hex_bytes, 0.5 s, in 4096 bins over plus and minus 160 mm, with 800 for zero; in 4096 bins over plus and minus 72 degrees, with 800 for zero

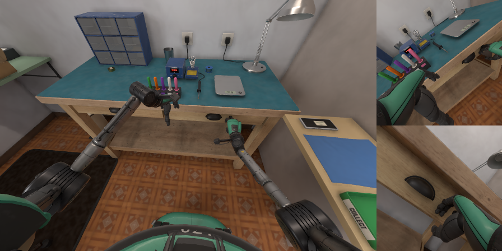R 242 602 520, 7 75 66, 7 -67 74, 31, tips 15 24 124, 24 69 125, 6 71 126, -10 41 66, -22 39 60. L -79 423 435, 14 99 -1, -26 3 -97, 96, tips 16 12 122, 24 -106 124, 6 -107 125, -9 -40 66, -21 -39 59. Base. Head 5 44. Camera 1326, -1 76 65, 100 1 0

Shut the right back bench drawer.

7FB82C827800800800A1B8008008008008008007FE7E2804800800800800800800800800800800800800006800800800800800800800800800800800800800800800800800800800800
